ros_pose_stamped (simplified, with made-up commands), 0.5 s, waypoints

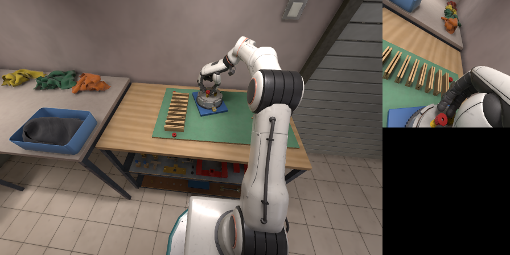R 752 132 898, 2 2 -100, 32 95 2, 26, tips 21 42 177, 34 90 178, 8 90 178, -14 57 93, -31 56 84. Base. Head 5 52. Camera 18 164 1466, 62 6 -78, 9 -100 0
pose: {position: {x: 0.7524, y: 0.1320, z: 0.8978}, orientation: {x: 0.160, y: 0.987, z: 0.009, w: 0.006}}
gripper: {position: 0.0264}
thumb: {thumb_x: 0.0212, thumb_y: 0.0424, thumb_z: 0.1767}
index: {index_x: 0.0339, index_y: 0.0901, index_z: 0.1782}
middle: {middle_x: 0.0084, middle_y: 0.0902, middle_z: 0.1775}
ring: {ring_x: -0.0138, ring_y: 0.0572, ring_z: 0.0934}
little: {little_x: -0.0306, little_y: 0.0563, little_z: 0.0837}
base: {forward: 0.0000, left: 0.0000, turn_left: 0.000}
head: {pan: 0.093, tilt: 0.900}

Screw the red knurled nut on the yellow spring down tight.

pose: {position: {x: 0.7496, y: 0.1433, z: 0.9207}, orientation: {x: 0.160, y: 0.986, z: 0.045, w: 0.011}}
thumb: {thumb_x: 0.0214, thumb_y: 0.0422, thumb_z: 0.1765}
index: {index_x: 0.0339, index_y: 0.0900, index_z: 0.1782}
middle: {middle_x: 0.0084, middle_y: 0.0894, middle_z: 0.1775}
ring: {ring_x: -0.0139, ring_y: 0.0578, ring_z: 0.0930}
little: {little_x: -0.0305, little_y: 0.0559, little_z: 0.0844}
base: {forward: 0.0000, left: -0.0001, turn_left: 0.000}
